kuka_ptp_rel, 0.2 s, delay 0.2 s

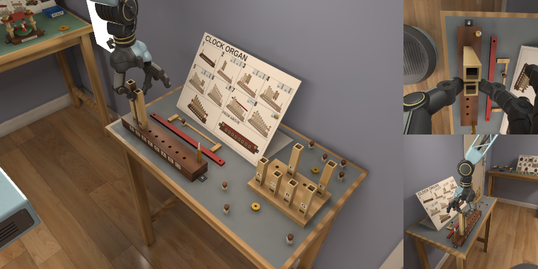R joints -12 26 0 120 -2 30 20, 616 116 189, 7 0 -100, 99 -10 7, 19, tips 0 -23 175, 30 94 176, 0 20 177, -30 95 176. Torso joints 594. Camera 124 -609 796, 54 49 -68, 67 -74 0

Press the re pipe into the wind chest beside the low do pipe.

PTP_REL {A1 2.74, A2 -1.96, A3 0.02, A4 -1.12, A5 0.49, A6 3.04, A7 -3.18}
GRIP(38.7)
SET_thumb({thumb_x 0.0, thumb_y -8.0, thumb_z 1.1})
SET_index({index_x 0.0, index_y 15.1, index_z -8.0})
SET_middle({middle_x 0.0, middle_y 7.5, middle_z 0.9})
SET_ring({ring_x 0.0, ring_y 17.0, ring_z -9.1})
